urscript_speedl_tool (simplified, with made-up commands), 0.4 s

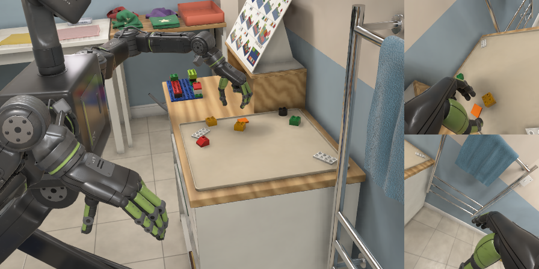R -152 436 535, 0 100 0, 100 0 0, 96, tips 15 -12 123, 21 106 124, 4 106 125, -13 107 122, -28 104 102. L 68 591 1332, -1 100 0, -94 -1 34, 46, tips 15 -16 124, 24 -78 125, 6 -77 125, -10 -40 66, -21 -39 60. Base. Camera 679, -3 47 88, 100 6 0

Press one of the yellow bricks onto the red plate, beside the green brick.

right: speedl(in_tool([-0.001, 0.002, 0.001, 0.00, 0.00, 0.00]), a=5)
right: rq_move(0)
right: set_thumb([0.000, 0.000, 0.000])
right: set_index([0.000, 0.000, 0.000])
right: set_middle([0.000, 0.000, 0.000])
right: set_ring([0.000, 0.000, 0.000])
right: set_little([0.000, 0.000, 0.000])
left: speedl(in_tool([0.046, -0.056, 0.088, -0.01, 0.00, 0.06]), a=5)
left: rq_move(132)
left: set_thumb([0.000, 0.000, 0.000])
left: set_index([0.000, 0.000, 0.000])
left: set_middle([0.000, 0.000, 0.000])
left: set_ring([0.000, 0.000, 0.000])
left: set_little([0.000, 0.000, 0.000])
set_base([0.000, 0.000, 0.000])
